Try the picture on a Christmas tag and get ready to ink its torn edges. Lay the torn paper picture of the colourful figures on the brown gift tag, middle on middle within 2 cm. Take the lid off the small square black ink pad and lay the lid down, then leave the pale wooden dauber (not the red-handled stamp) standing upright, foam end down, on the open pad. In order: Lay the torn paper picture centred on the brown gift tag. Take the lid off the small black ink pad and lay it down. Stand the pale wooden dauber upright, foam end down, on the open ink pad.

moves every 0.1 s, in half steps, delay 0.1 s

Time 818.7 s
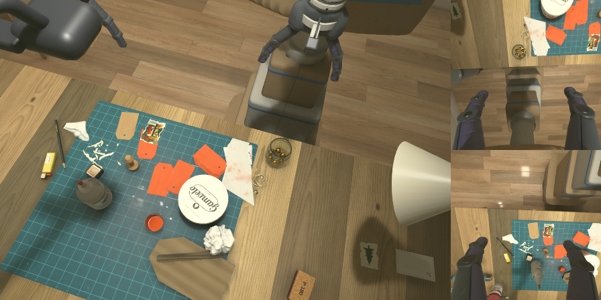C564 R433615369500600500596500472126t500426646i500574647e438524420 L542610347500600500404500528126t500575646i500426647e594531335

R503496503 L504498502
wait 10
R498498504
R491498511497498500500
R485498519496494498500
R482500525496492498500
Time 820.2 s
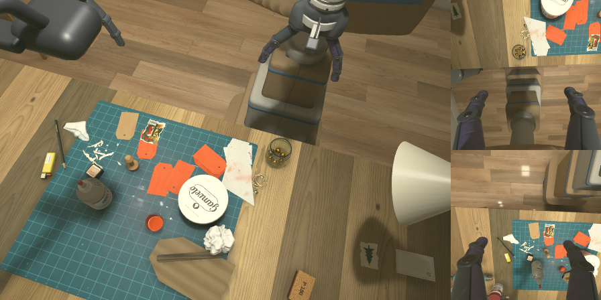C564 R431615370501600499596499473126t500426646i500574647e438524421 L542610347500600500404500528126t500575646i500426647e594531335

R479502530494490500500e493512534
R479508536492486497500e491518543
R481514539492482494500
R485524540490478493500
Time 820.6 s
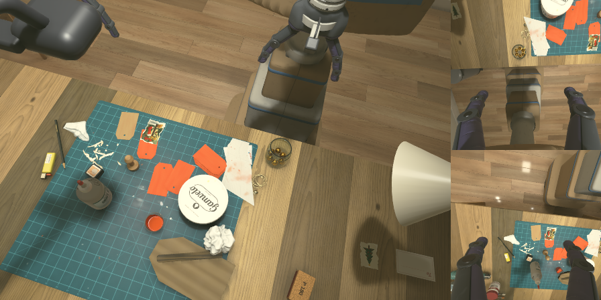C564 R426617376504600494598495482126t500426646i500574647e436527430 L542610347500600500404500528126t500575646i500426647e594531335

R494532538490474493500
R507542531488468492500
R520550525485462489500e484566539
R533556513484456488500e483576532
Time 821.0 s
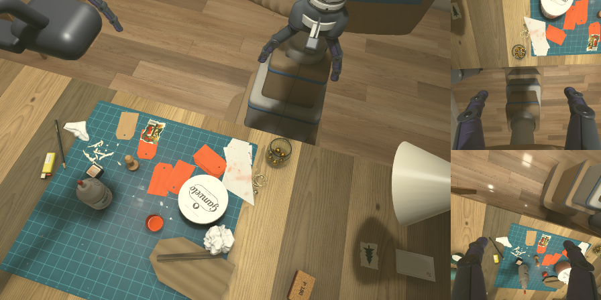C564 R426625383512598487599488504126t500426646i500574647e433536440 L542610347500600500404500528126t500575646i500426647e594531335

R548560499482448486500e482584516
R560562486479440489500e484586501
R572558472478432491500e484586482
R585552460475424493500e486582467
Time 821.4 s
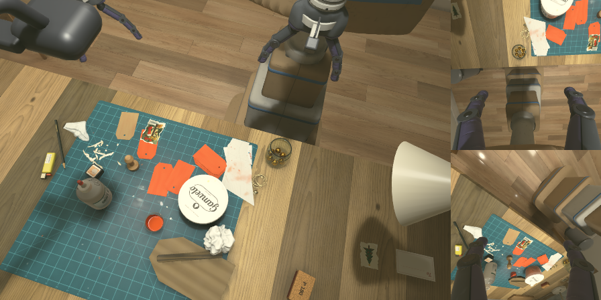C564 R436638381528594481588483544126t500426646i500574647e430553445 L542610347500600500404500528126t500575646i500426647e594531335

R590544453472420496500e489574453 Le496500504
R590534450470416500500e491562440
R585522444469412504500e495544426
R582516447470408509500e498530415
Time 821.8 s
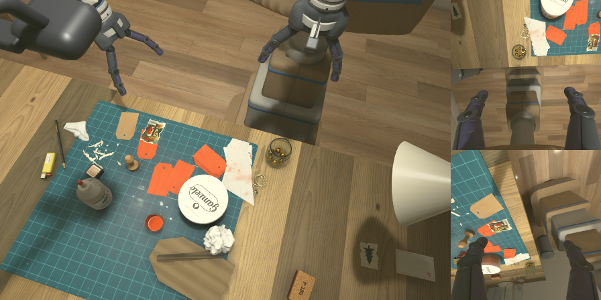C564 R455647371541590484547495588126t500426646i500574647e428568436 L542610347500600500404500528126t500575646i500426647e594531335

R572506451471408513500e502514414
R557498459472410517500e505498414
R541494462474412519500e508482414
R526490466476416522500e512472421
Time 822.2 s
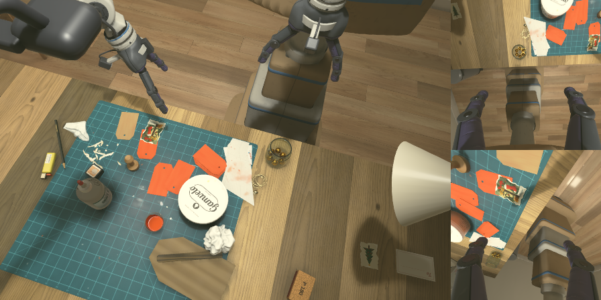C564 R469649361540591493481516597126t500426646i500574647e428571418 L542610347500600500404500528126t500575646i500426647e594531335

R513486469480418526500e516462420
R500484476485426528500e518458434
R487480477487432528500e520452441
R480476481489440526500e519450456
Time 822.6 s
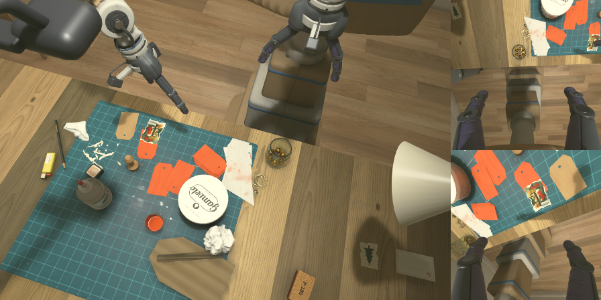C564 R469647354525597499428519567126t500426646i500574647e431564402 L542610347500600500404500528126t500575646i500426647e594531335

R475476485493450525500e522456461
R474476486495456524500e518456470
R476478489498466521500e517464474
R481478491498474515500e512468484
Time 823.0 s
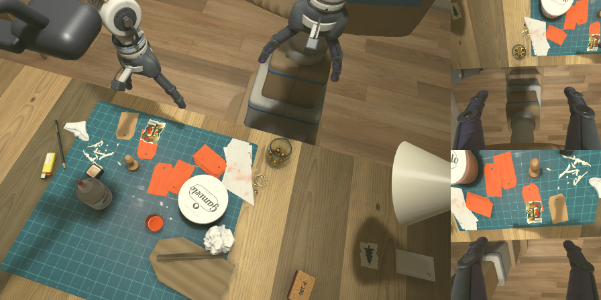C564 R463643351507600500407507537126t500426646i500574647e435554395 L542610347500600500404500528126t500575646i500426647e594531336

R486486497500482511500
R493490498498490507500
hold
hold
